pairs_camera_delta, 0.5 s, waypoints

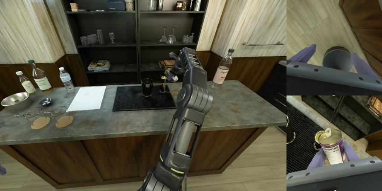R 208 -146 883, -10 27 96, 60 -75 28, 52. L -569 310 407, 0 80 60, 65 -46 61, 110. Camera 577, 0 -80 -61

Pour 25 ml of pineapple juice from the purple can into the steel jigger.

R: position x=+2 y=+5 z=+3 rotation rx=-2.0 ry=+6.1 rz=-8.3 grip=-9 | L: position x=+0 y=+0 z=+0 rotation rx=+0.1 ry=+0.0 rz=+0.0
